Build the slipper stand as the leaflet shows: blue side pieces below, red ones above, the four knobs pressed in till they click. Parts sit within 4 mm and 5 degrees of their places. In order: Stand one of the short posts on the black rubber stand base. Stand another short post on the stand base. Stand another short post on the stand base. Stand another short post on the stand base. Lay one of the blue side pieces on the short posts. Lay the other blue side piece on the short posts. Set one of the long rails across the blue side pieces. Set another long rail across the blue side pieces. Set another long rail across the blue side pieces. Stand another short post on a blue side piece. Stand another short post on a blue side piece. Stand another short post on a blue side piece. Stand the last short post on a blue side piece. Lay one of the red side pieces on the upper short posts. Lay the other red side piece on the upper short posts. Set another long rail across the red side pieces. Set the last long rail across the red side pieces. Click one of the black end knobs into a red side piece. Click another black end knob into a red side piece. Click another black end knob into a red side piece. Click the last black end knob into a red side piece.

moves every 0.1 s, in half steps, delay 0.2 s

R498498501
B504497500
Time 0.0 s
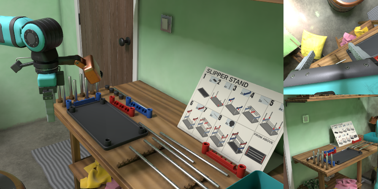C525 R435603442500600500475500597110

B513490500
B525481500
R502500499 B535473500
B542468500
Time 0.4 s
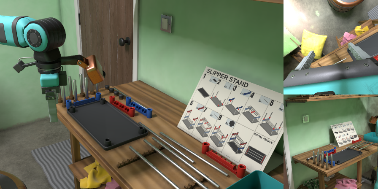C525 R441603439500600500475500597110

B545465500
B543466500
B538471500
B529478500
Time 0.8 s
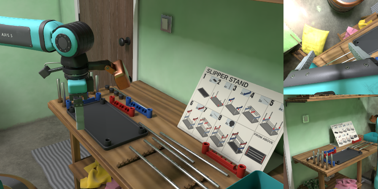C525 R463604430500600500475500597110

B518487500
hold
hold
hold
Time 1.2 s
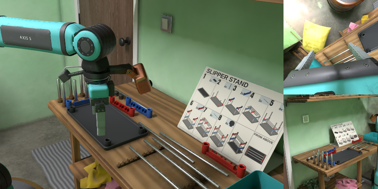C525 R473603426500600500475500597110

hold
R497488508
R488476523500498500460
R474470552500496500460
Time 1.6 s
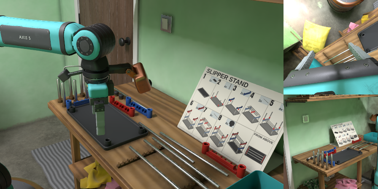C525 R473603426500600500475500597110

R463474581500492500460
R453480605500490500468
R448488613500490500500
R446494619500492500500
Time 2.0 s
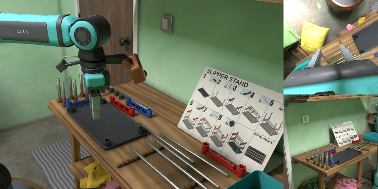C525 R467599439500600500471500596047

R446500619502492499500
R446502619502492499500
R446504619502490499500
R446506619502490499500
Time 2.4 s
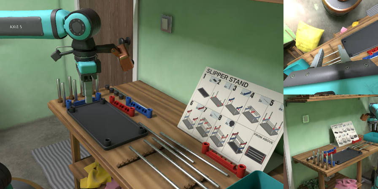C525 R458599460500600499465500594047

R447508620502492499500
R446508619502492499500
R446510619503492501500
R446510619503492501500
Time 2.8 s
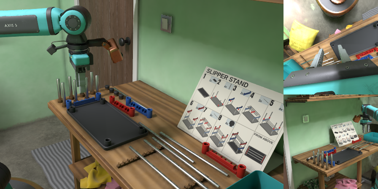C525 R448600482500600499460501592047

R448512618503492501500
R448512618502492499500
R448512618502492499500
R446514619503492501500
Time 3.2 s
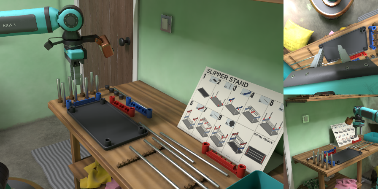C525 R439602504500600499455501589047

R449516620503492501500
R448518618503492501500
R448518618503490501500
R446520619503490501500
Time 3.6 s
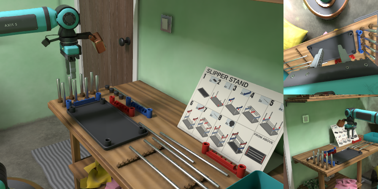C525 R429605525500600499450501587047

R448522618503492501500
R447526616503492501500
R447530616503492501500
R449536615503492501500
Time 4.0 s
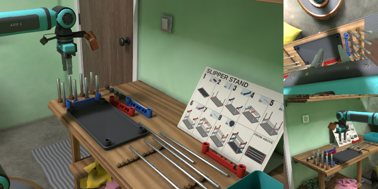C525 R420610547500600499445501584047

R451544610503492501500
R459550592
R467554571503496501500
R479546544
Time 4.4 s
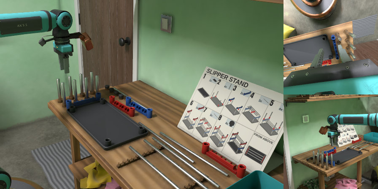C525 R411618566500600499441501581047

R488536523
R495520509
hold
R500500500500500500500
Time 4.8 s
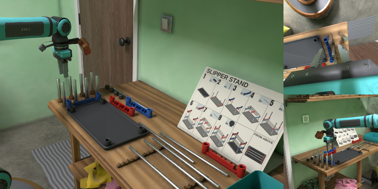C525 R409625573500600500441500580047

hold
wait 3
R497496497
hold
hold
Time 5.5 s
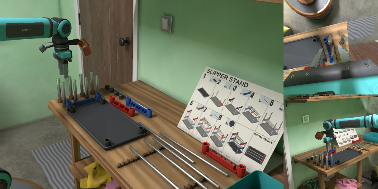C525 R409625573500600500441500580047

hold
R497510497500500500492
R496524495
R490548491
R486564488
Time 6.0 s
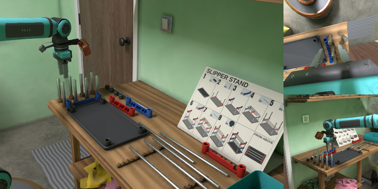C525 R409626572500600500441500580039

R489568489502502499500
R495560493
R498544496
R497528499
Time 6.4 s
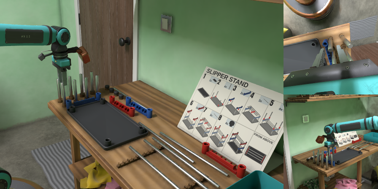C525 R407638571500600500441500581039

R497512499
hold
hold
R499498498500500500462
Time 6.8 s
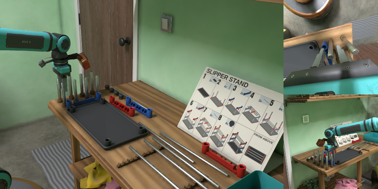C525 R407643571500600500441500581039

hold
hold
hold
hold
